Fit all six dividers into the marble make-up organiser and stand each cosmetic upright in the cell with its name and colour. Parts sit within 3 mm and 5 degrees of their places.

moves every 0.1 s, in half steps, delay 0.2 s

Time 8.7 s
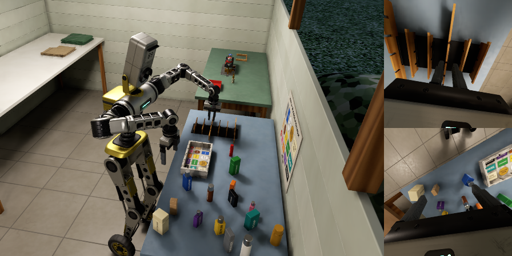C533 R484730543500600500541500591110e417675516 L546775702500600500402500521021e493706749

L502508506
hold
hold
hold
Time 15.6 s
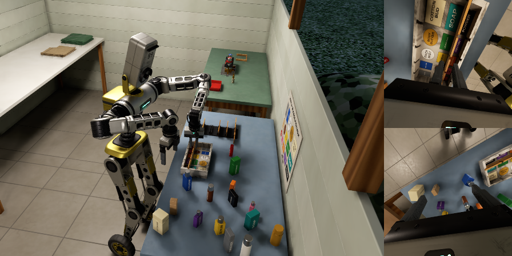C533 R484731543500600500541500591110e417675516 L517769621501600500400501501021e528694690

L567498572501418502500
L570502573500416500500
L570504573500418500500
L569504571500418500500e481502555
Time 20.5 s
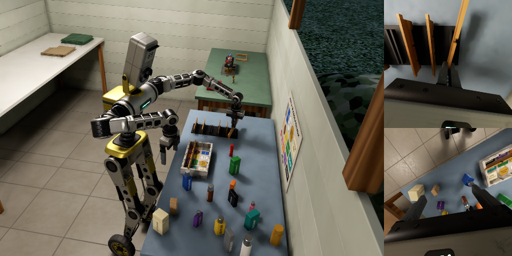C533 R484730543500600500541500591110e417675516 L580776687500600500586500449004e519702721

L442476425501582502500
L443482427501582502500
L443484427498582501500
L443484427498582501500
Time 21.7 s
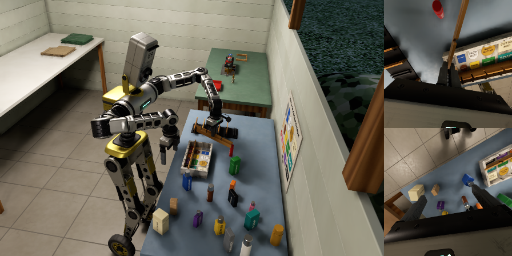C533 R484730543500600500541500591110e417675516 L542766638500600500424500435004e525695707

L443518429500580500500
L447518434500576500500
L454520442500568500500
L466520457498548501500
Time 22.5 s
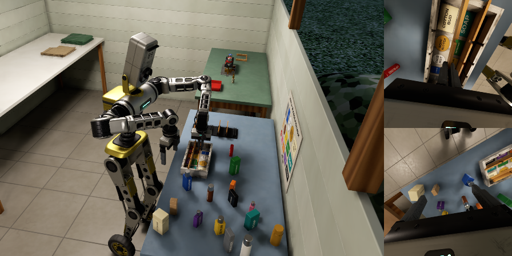C533 R484730543500600500541500591110e417675516 L525773616500600500401500516004e529699685

hold
hold
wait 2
L500512500
L501522502
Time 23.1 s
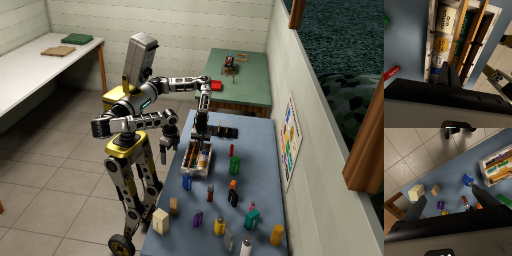C533 R484730543500600500541500591110e417675516 L524773616500600500401500517004e529699685

L501524502
L500522500
L499532498
L500542500
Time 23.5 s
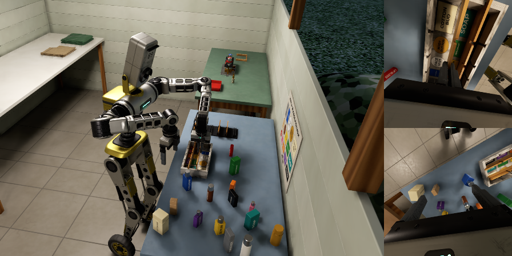C533 R484730543500600500541500591110e417675516 L524778616500600500401500517004e529701685

L500538500
L500526500
L500512500
hold
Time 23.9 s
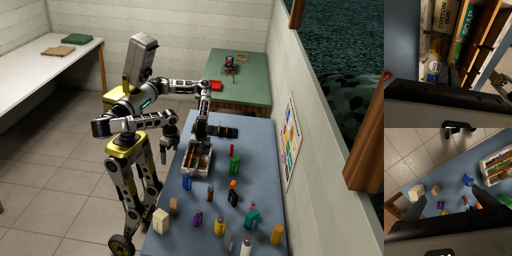C533 R484730543500600500541500591110e417675516 L524785616500600500401500517004e529705683

hold
L502500499
hold
hold
hold
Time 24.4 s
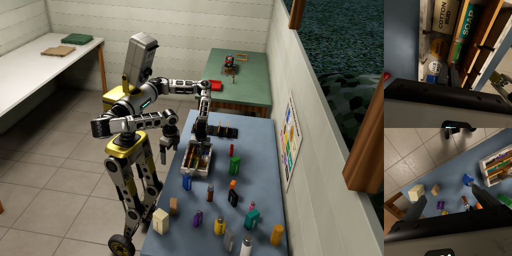C533 R484730543500600500541500591110e417675516 L524785616500600500401500517004e529705683

L500502500500500500510
L500502500500500500509
L499504503
hold
hold
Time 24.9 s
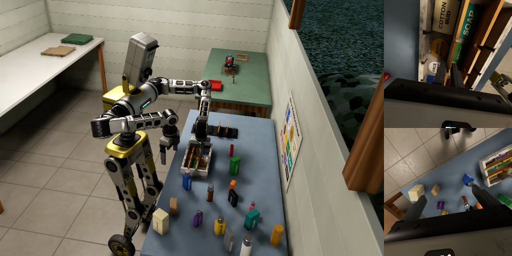C533 R484730543500600500541500591110e417675516 L524786616500600500401500517013e529706683

L500488500
L501474502
L505458513
L510448528500500500508
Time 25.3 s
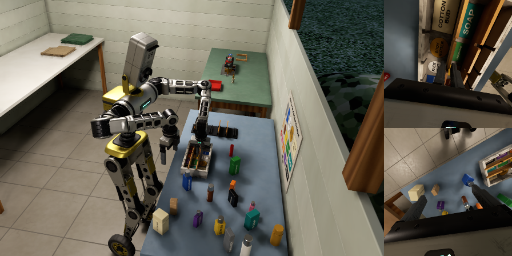C533 R484730543500600500541500591110e417675516 L524784616500600500401500517013e529704684

R500500500 L519458559
L525478591
L527492609
L523498615e469496611
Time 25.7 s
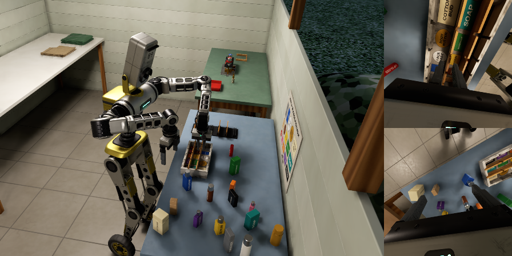C533 R484730542500600500541500591110e417675516 L527775626500600500401500517021e527700698

L517500617e459500607
L509502618e450504604
L503504618
L497506618
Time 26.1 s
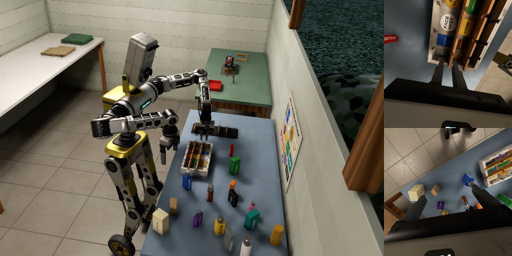C533 R484730543500600500541500591110e417675516 L532774651500600500401500517021e518700723

L490506618
L484506618
L477506616
L470504614
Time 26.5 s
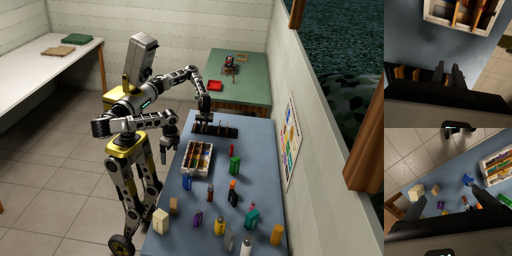C533 R484730543500600500541500591110e417675516 L530776677500600500401500517021e500705744

L467504605
L465506595e391532540
L474504571
L483502542500500500500
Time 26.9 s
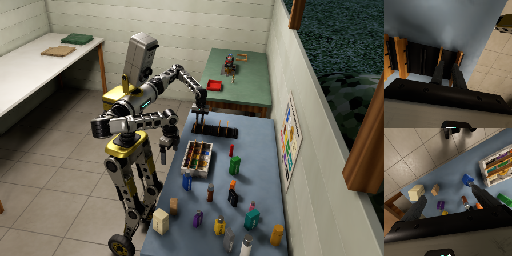C533 R484730543500600500541500591110e417675516 L524777701500600500401500517021e475711756

L491502522
L495502510
hold
hold
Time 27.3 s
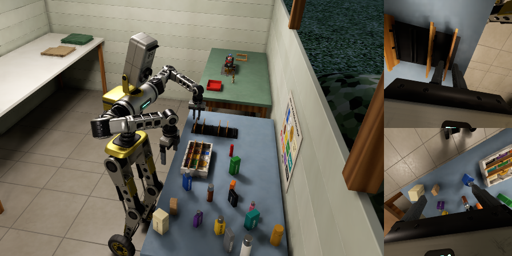C533 R484730543500600500541500591110e417675516 L520777709500600500401500517021e467713758

hold
L500508500
L501520502
L499538503
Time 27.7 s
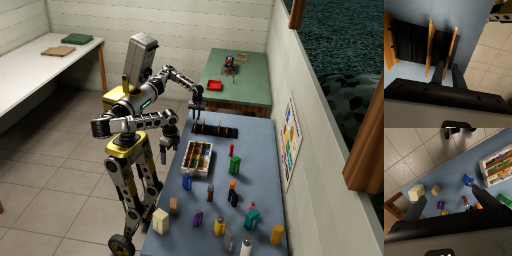C533 R484730543500600500541500591110e417675516 L520778710500600500401500517021e467713758

L498548501
L500540500
L501528502
L500514500
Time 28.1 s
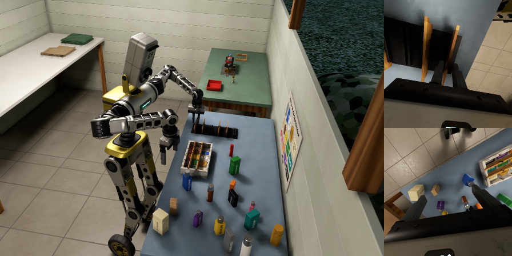C533 R484730543500600500541500591110e417675516 L520786710500600500401500517021e470712758

hold
L500500500502500499500
L500498500502500499479
hold
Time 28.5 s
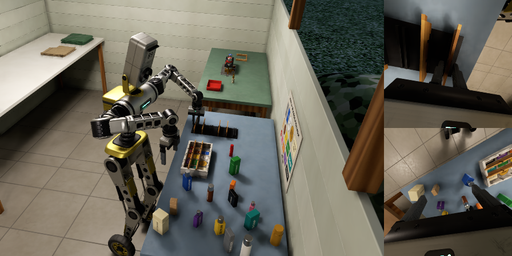C533 R484730543500600500541500591110e417675516 L520788710500600500401500517021e470712758

hold
hold
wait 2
L500486500
L502470493500496500500
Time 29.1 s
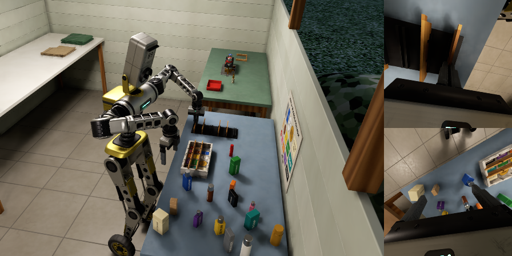C533 R484730543500600500541500591110e417675516 L520788710500600501401500517004e470712758

L511454460500484500500
L524446422500468500500
L529446395500458500500
L527452383498452501500
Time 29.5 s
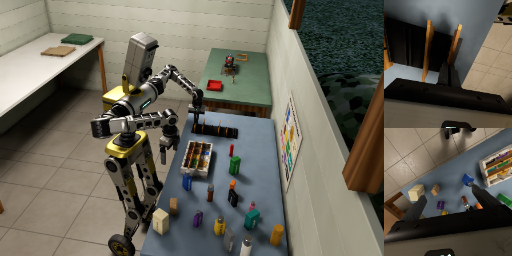C533 R484730543500600500541500591110e417675516 L522781704500600500400500508004e477711756

L523464378498448501500e615460430
L518478377498446501500e611458419
L511484375500446500500e603460407
L505488373500448500500e592470398
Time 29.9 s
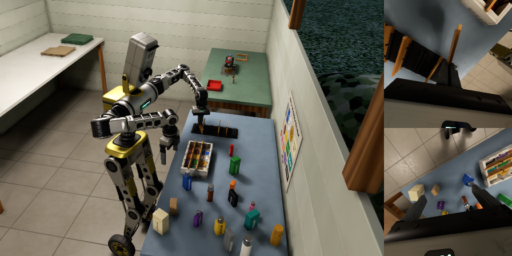C533 R484730543500600500541500591110e417675516 L527771678500600500404500472004e503703741

L498492374498448501500e578476390
L494496375497446499500e564480386
L488496375499446498500e553484380
L484496374500446500500e542490377
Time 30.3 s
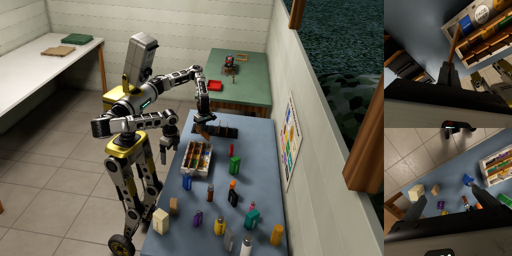C533 R484730543500600500541500591110e417675516 L528769651499600500423500437004e521697717

L478498376498448501500e529492376
L470498379497448499500
L467498387497450499500
L468500397500456500500
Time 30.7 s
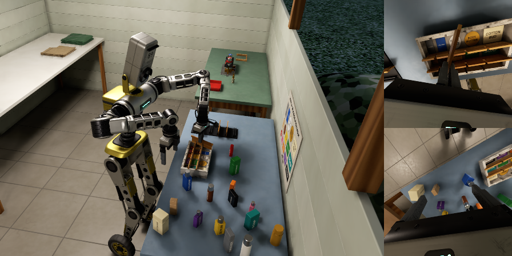C533 R484730543500600500541500591110e417675516 L524769623500600500453500412004e528695690

L476506424500468500500
L484510453498480501500
L492506477498490501500
L497502492
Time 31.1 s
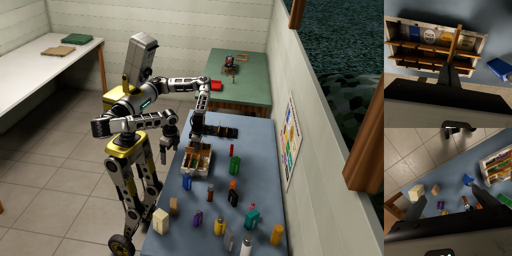C533 R484730542500600500541500591110e417675516 L518769604500600500481500402004e527696672

hold
L500502500
hold
hold
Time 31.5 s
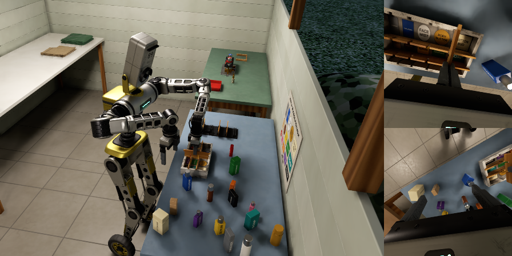C533 R484730543500600500541500591110e417675516 L517770602500600500483500401004e527697671

hold
L501508502499498498500
L501518502
L501522502
L501522502
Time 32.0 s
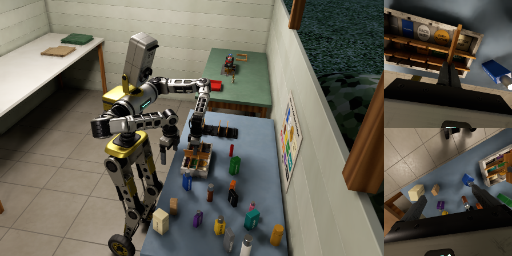C533 R484730543500600500541500591110e417675516 L517771602500600499484500401004e527697671

L500524500
L500528500
L500536500
L501544502
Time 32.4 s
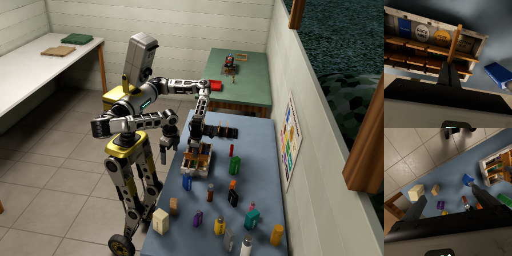C533 R484730543500600500541500591110e417675516 L517777602500600500484500401004e527700671

L501540502
L501528502
L501514502
hold
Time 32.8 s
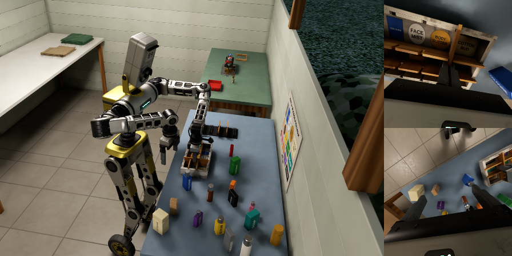C533 R484730542500600500541500591110e417675516 L517785602500600499484499401004e527705669

hold
L500500500500500500500
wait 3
L500500500500500500510
L501502502500500500509
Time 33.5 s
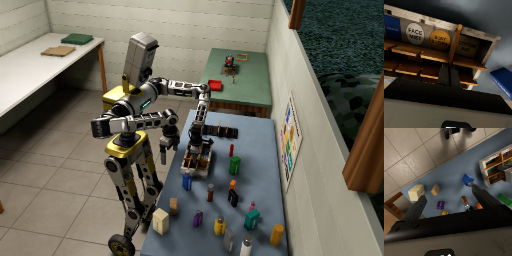C533 R484730543500600500541500591110e417675516 L517785602500600499484499401004e527705669

hold
L500502500
hold
L500500500
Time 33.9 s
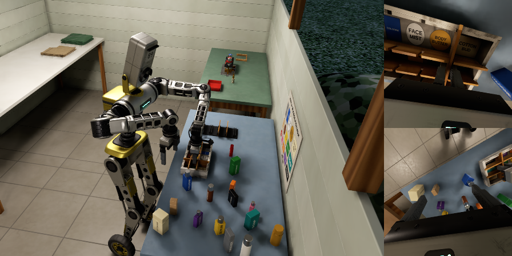C533 R484730543500600500541500591110e417675516 L517786602500600499484499401013e527705670

L500492500
L500480500
L501460502499498498500
L501432504
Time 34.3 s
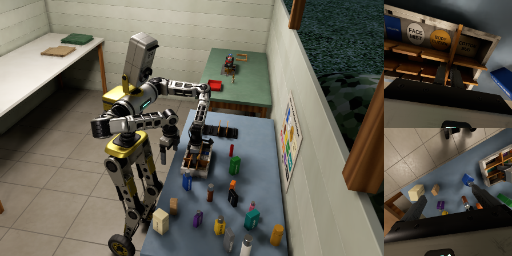C533 R484730543500600500541500591110e417675516 L517784602500600499484499401013e527704670

L502422518500492500508
L505438545501480502500
L511462574501468502500
L516482600500456500500
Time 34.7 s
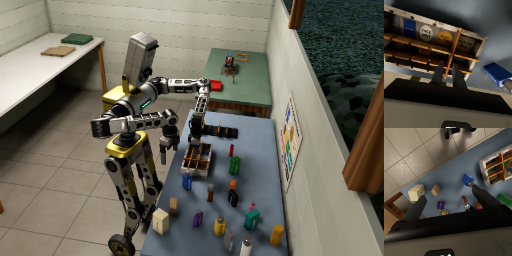C533 R484730542500600500541500591110e417675516 L518769607500600499491499400021e528696677

L519496616502448499500
L519500621503446501500e482492619
L519500621501446502500e470494621
L519502621501448502500
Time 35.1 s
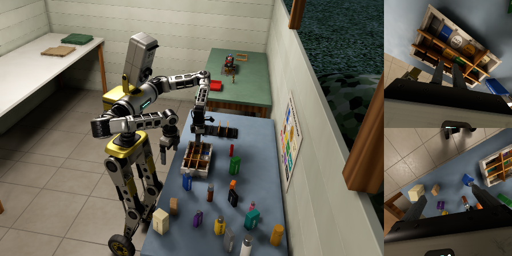C533 R484730543500600500541500591110e417675516 L522767631501600499528499404021e526694701

L521502622503448501500
L521504622502446499500
L519506621500446500500
L519508621501448502500
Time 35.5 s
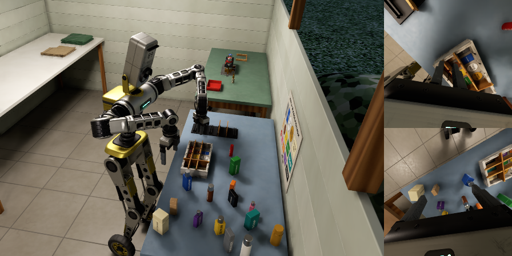C533 R484730543500600500541500591110e417675516 L526767658500600499564499423021e515697728

L519508621503448501500
L521508620502446499500
L519514616502448499500
L518526606502454499500
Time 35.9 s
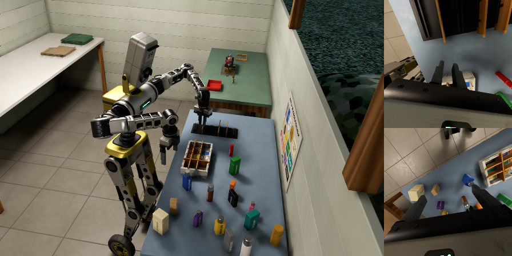C533 R484730543500600500541500591110e417675516 L530769684500600499589500455021e495705747

L513534585501464502500
L508532554500476500500
L505524528502488499500
L504514511502494499500
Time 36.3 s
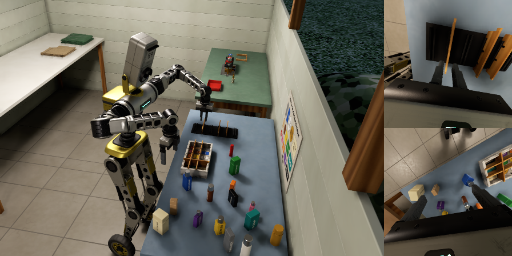C533 R484730543500600500541500591110e417675516 L533775702500600499598500481021e483710754

L501506504
hold
hold
hold
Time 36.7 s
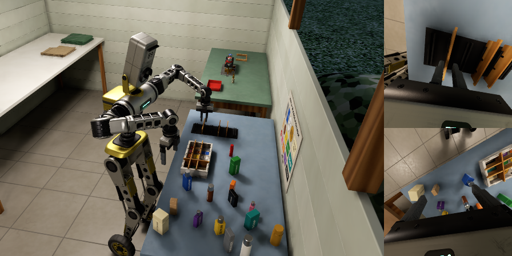C533 R484730543500600500541500591110e417675516 L533777704500600500599500484021e482710754

L500508500
L500520500
L500538500
L500548500
L500540500
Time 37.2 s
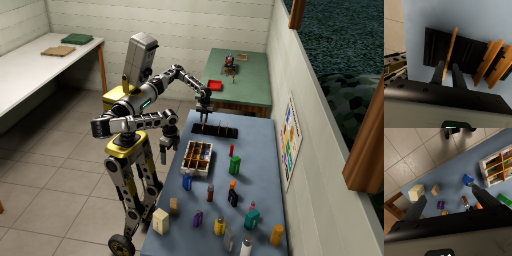C533 R484730543500600500541500591110e417675516 L533780704500600500599500483021e484709753

L500526500
L500512500500502500500
hold
hold
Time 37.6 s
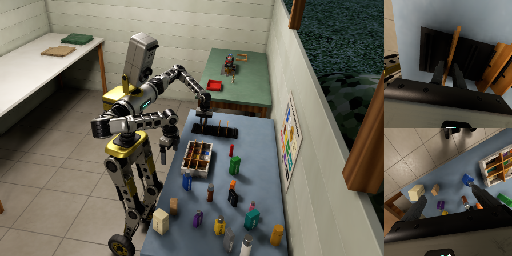C533 R484730543500600500541500591110e417675516 L533788704500600500599500483021e485709753

L500500500500500500479
hold
hold
hold
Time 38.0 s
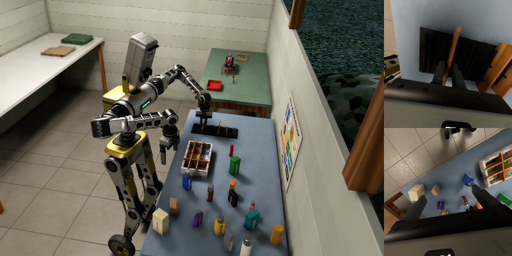C533 R484730543500600500541500591110e417675516 L533788704500600500598500483004e486709753

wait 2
L500486500
L500472494500502500500
L495462461500518500500
L489456426500538500500
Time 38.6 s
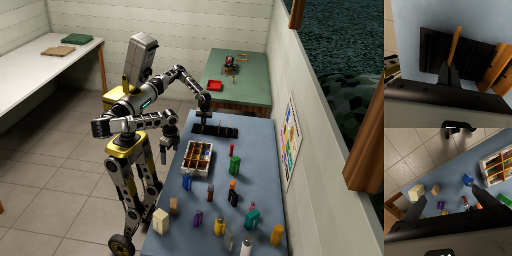C533 R484730543500600500541500591110e417675516 L533786704500600500598500483004e485709753

L486456399500552500500
L484460389500558500500
L482462388500560500500e579466441
L482464388498558501500
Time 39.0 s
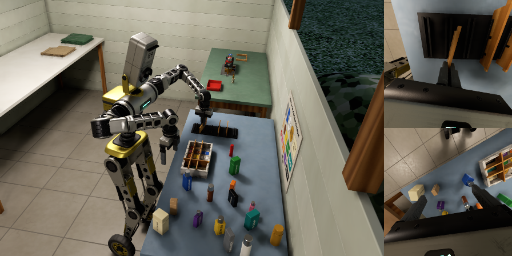C533 R484730543500600500541500591110e417675516 L531777687500600500589500454004e497706746

L484470387498558501500
L481482386498558501500
L483490385500558500500
L483494385500560500500
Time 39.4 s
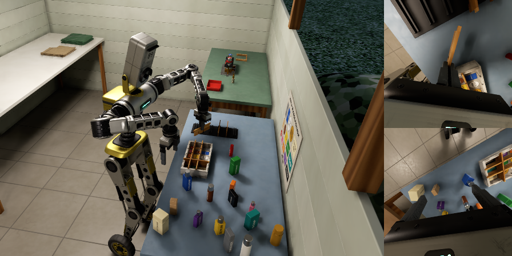C533 R484730543500600500541500591110e417675516 L527770662500600500560500420004e515699728

L483496383498560501500e548484390
L483496385497558499500e537486388
L484500393497554499500e526496391
L485504408500548500500
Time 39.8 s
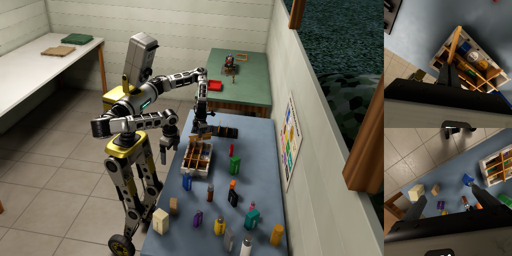C533 R484730543500600500541500591110e417674516 L523769636500600500518500402004e526695703

L490506434500534500500
L494506460497520499500
L498506482497510499500
L500504494500504500500
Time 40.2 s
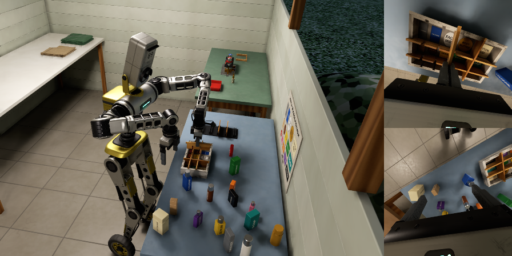C533 R484731542500600500541500591110e417675516 L520770619500600500487500401004e528697687

L499502498500502500500
L500500500
hold
hold
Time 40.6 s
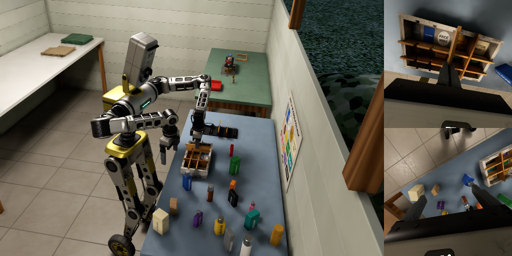C533 R484730543500600500541500591110e417675516 L520770617500600500483500401004e528697687

hold
L500508500
L503518501
L501522502501500502500
L500520500
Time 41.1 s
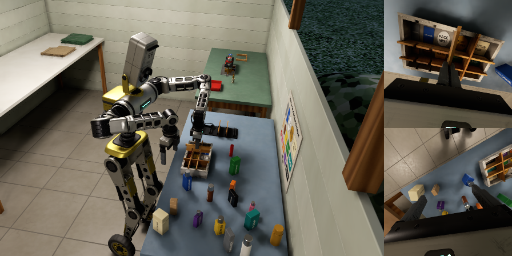C533 R484730543500600500541500591110e417675516 L520772617500600500483500401004e528698686

L500522500
L500528500
L500536500
L501544502
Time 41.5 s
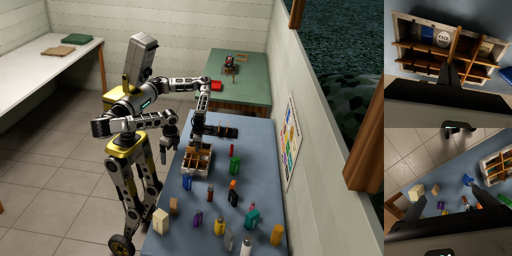C533 R484730543500600500541500591110e417675516 L520777617499600500483500401004e529701686

L501538502
L501526502
L501514502
hold
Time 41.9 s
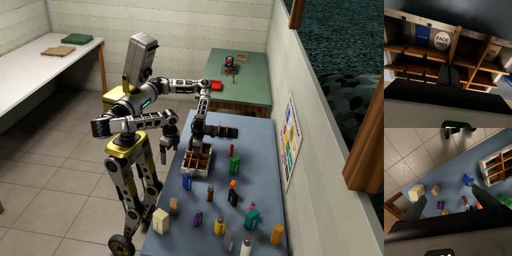C533 R484730542500600500541500591110e417675516 L520785617499600500483499401004e529705685

L501504502
hold
L500500500500500500500
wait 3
L500500500500500500510
L500502500500500500509
L501502502
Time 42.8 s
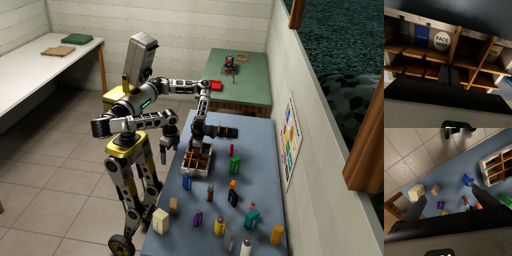C533 R484730543500600500541500591110e417675516 L520785617499600500483500401004e529705684

hold
L500498500
L500488500
L500472500
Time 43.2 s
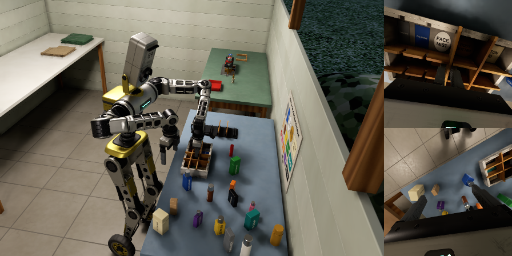C533 R484730543500600500541500591110e417675516 L520786617499600500483500401013e529705685

L501444502500498500500
L505420507500494500508
L515428531500482500500
L527450558500470500500
